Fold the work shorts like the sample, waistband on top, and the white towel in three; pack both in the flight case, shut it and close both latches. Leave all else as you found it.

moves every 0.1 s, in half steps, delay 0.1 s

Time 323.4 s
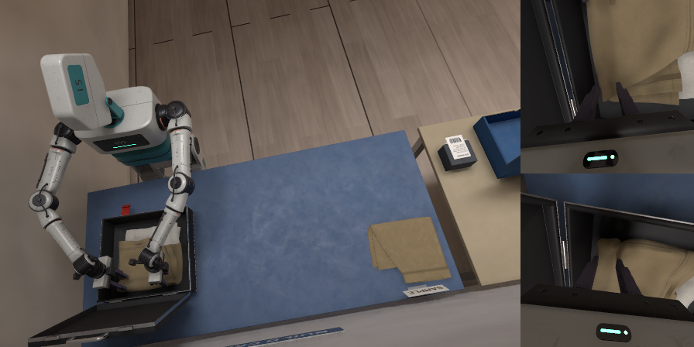C568 R303869266516596479487523597042e247787338 L350869270489596476487523596042e390793353

R497436523 L497438523
R495438527 L495440527
R496446531 L496446531
R496456531 L496456531e525464507
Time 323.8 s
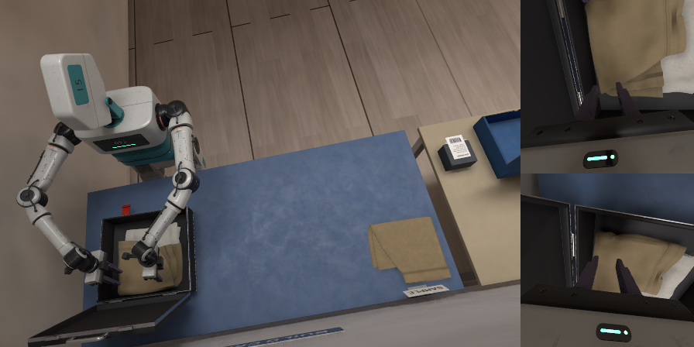C568 R302857271516596479487523596042e240779340 L349857275489596475487523596042e398785354

R496476519 L498474518e513474504
L499492506e504496501
Le498500498
hold
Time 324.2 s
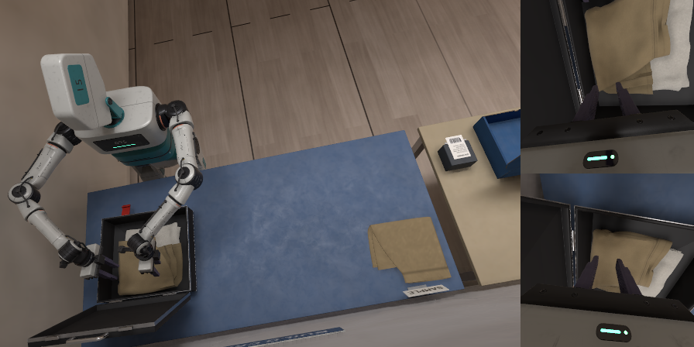C568 R302852275516597480487523597042e238777341 L348852278489596476487523597042e400782355

hold
hold
hold
R500494502498500498500 L501500506502494500500
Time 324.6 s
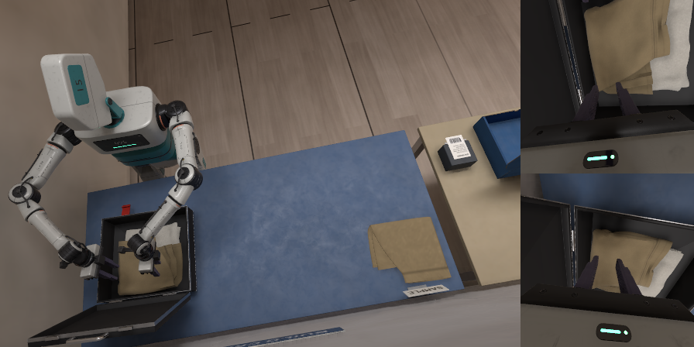C568 R302853275516597480487522597042e238777341 L349852278489596476487523597042e400782355

R499486504494500499500 L500500512504486500500
R495480507492500499500 L500500516504482500500
R495480509490500499500 L501502520504478500503
R497476508488500498500 L503504522506472499500
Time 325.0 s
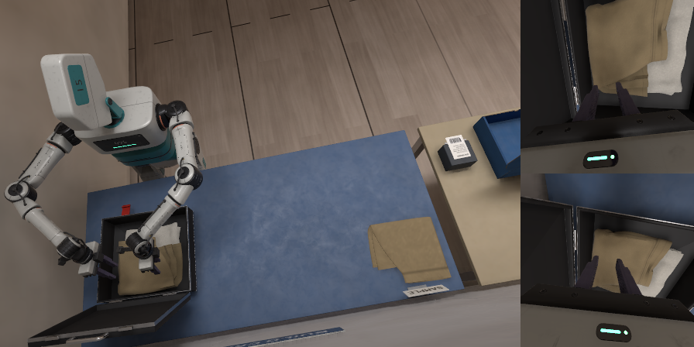C568 R301849276517595474487529595042e233775343 L349853281492597477474520595042e400781355

R497472508488500498500 L501504524506470499504
R497470506488500498500 L499506526506468499500
R497468506488500498500 L502508528508466501500
R497468506486500498500e478478515 L501508526508466501500
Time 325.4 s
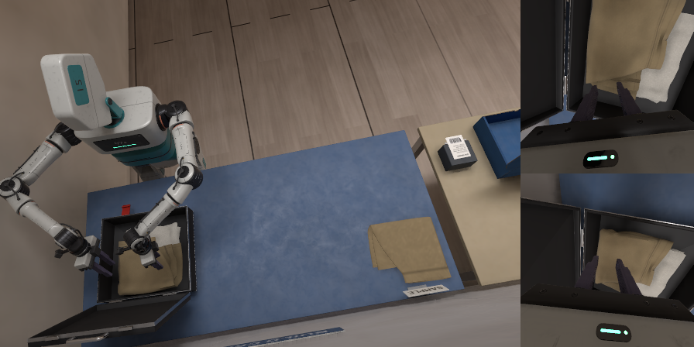C568 R300842278519591464488538592042e228771346 L349854287498598481451515586046e400780355

R499468506486500498500 L499508524508468499500
R499468504486500498500 L497508525506468499500
R498466502486500498500 L499510524506466501504
R500466500488500498500 L501510522508466501500
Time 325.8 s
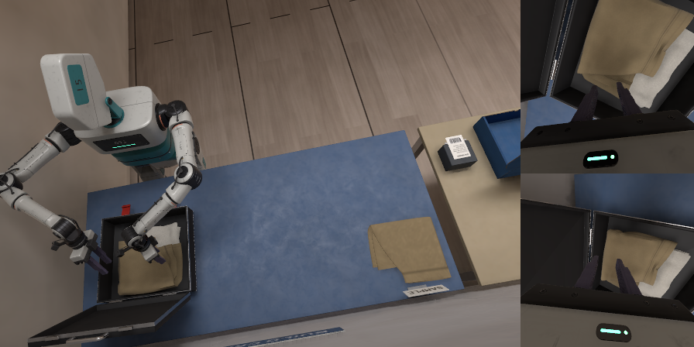C568 R300835279520586454489549586042e223767349 L349856292502599486431512571046e400780355

R500466500488500498500 L499512520508468501505
R500466498486500498500 L498512518506468501500e492498497
R500466498484500498500 L496512519504466501506
R501464496484500498500 L496514519504466503500
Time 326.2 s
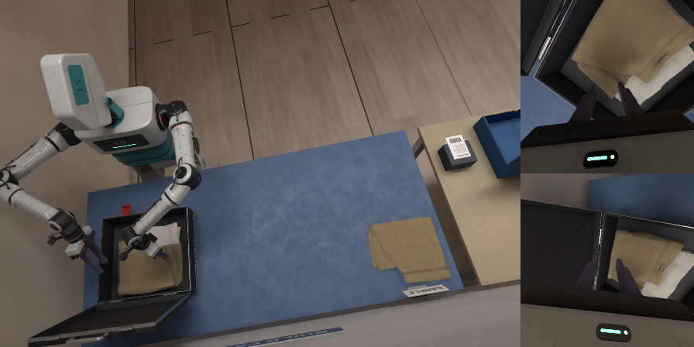C568 R300827278522580444490559580042e220766352 L348858297504600491415508551052e399780355

R503462494484500498500 L496518519504466503500
R505462493481498496500e489488511 L496520517504466503500
R505462493481498496500 L496520517502466504500
R505464491481500496500 L496522517502464504503
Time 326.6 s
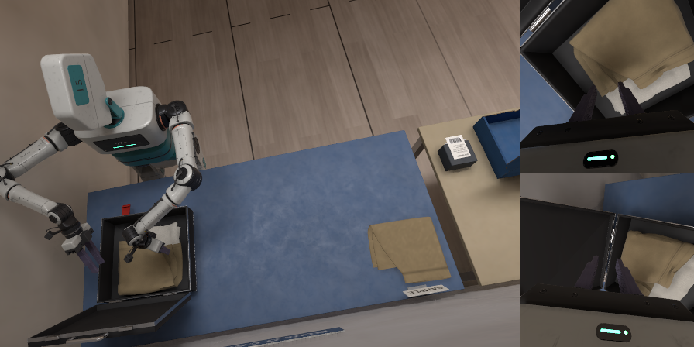C568 R301819277524571434490569571042e218763354 L348863301503600495404504527052e399782355

R507462491481500496500 L498524516504464503500
R509460491481498496500 L498526512504466503500
R509460489481498496500 L497524510502466504500e502508500
R509462489481500496500 L497524508502466504500e498504498
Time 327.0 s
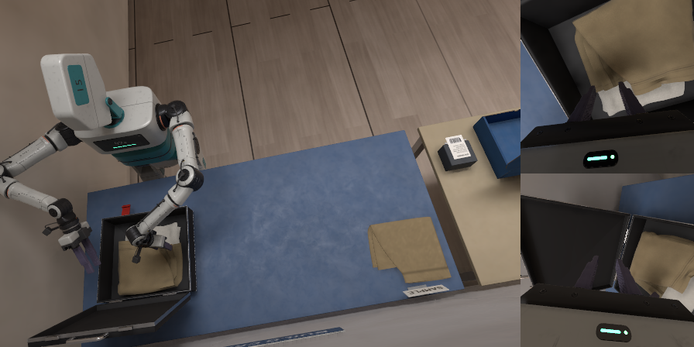C568 R303810275526560425492579561042e216763355 L347868304501600498400501500055e400785355

R510460487481500496500 L497524504502468504500e500510500
R510460487482500498500 L498526502502480502500
R512460486482498498500 L500524500500492502500
R512460484481498496500 L500524500
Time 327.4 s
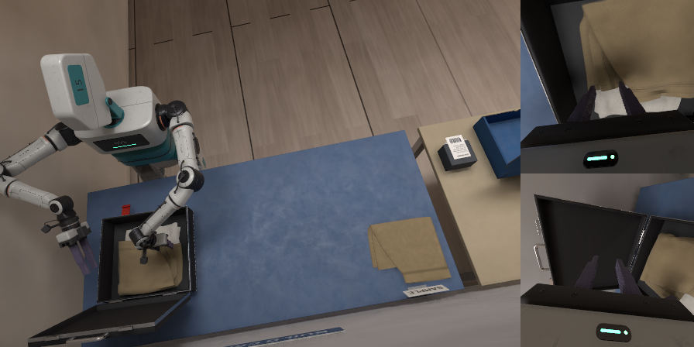C568 R305801272527549417493587549042e217762355 L347874304500600500401500484055e400787355

R512460484483500496500 L500526502500500502500
R512464484485500496500e508494497 L500524500
R510470487486500498500 L502520498
R509474489488500498500 L500516500
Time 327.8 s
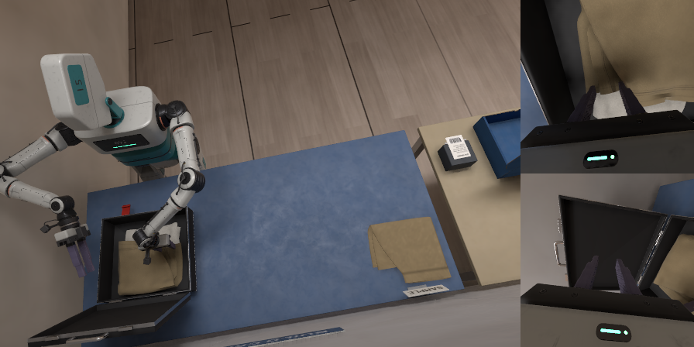C568 R307793268528538412495592538042e218762355 L347879304499600500401499483055e399791355

R507480491492498499500 L498512500
R503490496496500499500
L500502500
R500500500500500500500
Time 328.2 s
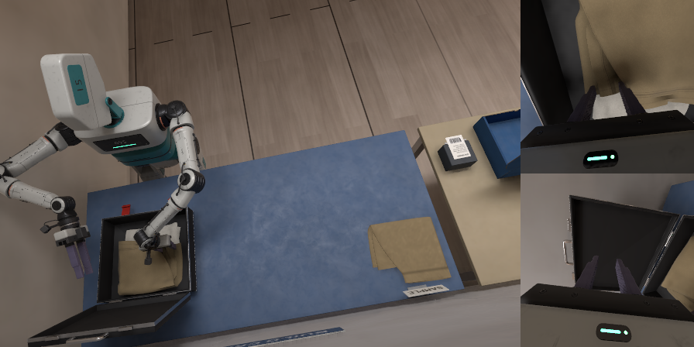C568 R308790267529534410496594534042e219762354 L347880304499600500401499483055e399791355

hold
hold
L504500501500500500492
L508500503500500498484
L510500501
